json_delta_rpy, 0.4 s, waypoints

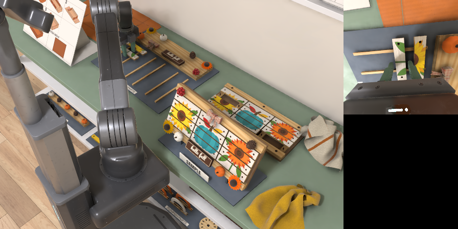R 455 576 31, 0 -1 -100, 99 11 0, 40. Base. Camera -300 -776 1229, 40 55 -73, 79 -61 -2

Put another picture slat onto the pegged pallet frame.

{"arm": {"position": {"x": 0.0, "y": -0.3, "z": -0.1}, "rotation": {"roll": 0.1, "pitch": -0.1, "yaw": 0.0}, "grip": 0.00}}
